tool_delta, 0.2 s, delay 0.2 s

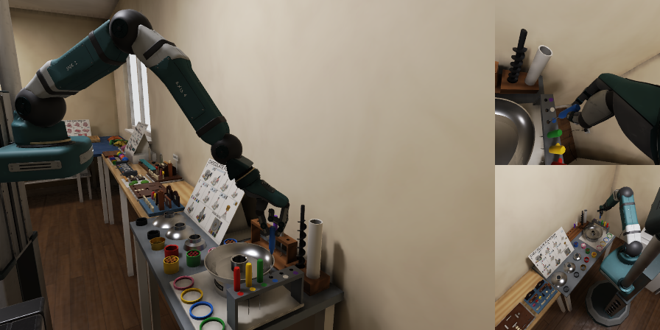R 64 326 693, 0 100 0, 97 0 -23, 3, tips 15 33 124, 16 59 125, 7 45 63. Base. Camera 564, 0 22 98, 100 0 0

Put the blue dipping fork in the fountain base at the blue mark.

R500500505500500500497t501510497i502491497m500500500 B500500500
